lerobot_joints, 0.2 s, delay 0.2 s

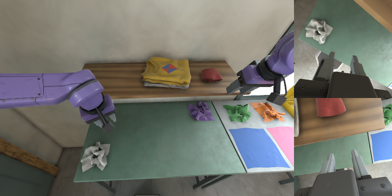R joints 150 77 54 118 -46 -105 71, 466 -330 423, 35 4 -93, 3 -100 -4, 40. L joints 148 47 49 132 89 80 -107, 392 151 336, 19 -1 -98, 42 -90 9, 40. Torso joints 839. Base. Head 0 48. Camera 129 0 753, 67 0 -74, 0 -100 0
{"right_j1.pos": 150.2, "right_j2.pos": 77.2, "right_j3.pos": 54.1, "right_j4.pos": 118.3, "right_j5.pos": -46.3, "right_j6.pos": -105.3, "right_j7.pos": 70.7, "right_grip.pos": 43, "left_j1.pos": 148.0, "left_j2.pos": 46.5, "left_j3.pos": 49.5, "left_j4.pos": 132.5, "left_j5.pos": 89.0, "left_j6.pos": 80.1, "left_j7.pos": -106.7, "left_grip.pos": 42, "t1.pos": 839.0, "forward.pos": 0.0, "left.pos": 0.0, "turn_left.pos": 0.0, "pan.pos": 0.0, "tilt.pos": 47.9}

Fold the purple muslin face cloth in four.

{"right_j1.pos": 153.3, "right_j2.pos": 86.2, "right_j3.pos": 52.8, "right_j4.pos": 129.2, "right_j5.pos": -48.9, "right_j6.pos": -111.2, "right_j7.pos": 76.7, "right_grip.pos": 43, "left_j1.pos": 148.0, "left_j2.pos": 46.5, "left_j3.pos": 49.4, "left_j4.pos": 132.4, "left_j5.pos": 88.9, "left_j6.pos": 80.1, "left_j7.pos": -106.7, "left_grip.pos": 42, "t1.pos": 839.0, "forward.pos": -0.1, "left.pos": 0.0, "turn_left.pos": 0.0, "pan.pos": 0.0, "tilt.pos": 47.9}
